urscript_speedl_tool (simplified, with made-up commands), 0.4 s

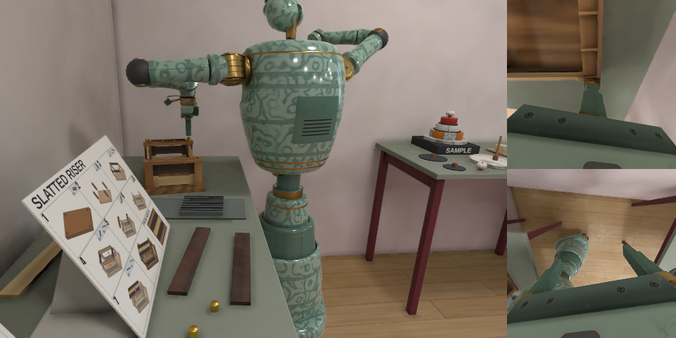R 312 114 1833, 1 100 0, 90 -1 43, 110. L -270 325 1486, 0 100 0, -5 0 100, 0. Base. Camera 485, 1 31 95, 100 -4 0

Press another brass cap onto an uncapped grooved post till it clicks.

right: speedl(in_tool([0.000, 0.000, 0.000, 0.00, 0.00, 0.00]), a=5)
right: rq_move(0)
left: speedl(in_tool([0.001, 0.000, -0.027, 0.00, 0.00, 0.00]), a=5)
left: rq_move(254)
set_base([0.000, 0.000, 0.000])
